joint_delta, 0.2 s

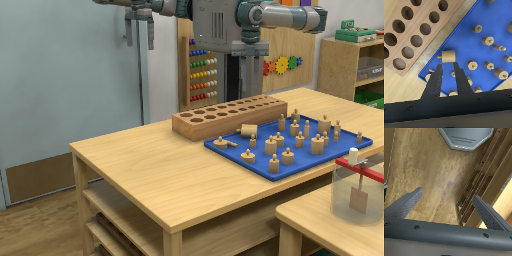R joints 103 32 -84 114 -75 97 -96, 511 -109 1017, 0 0 -100, 0 100 0, 128. L joints 98 66 -89 83 -89 99 -129, 605 560 958, 0 2 -100, -57 82 2, 28. Torso joints 625. Base. Camera 1992 1497 1432, -70 -62 -35, -66 76 -1

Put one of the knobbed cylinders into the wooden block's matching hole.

L492493486534448492628526 B500500500
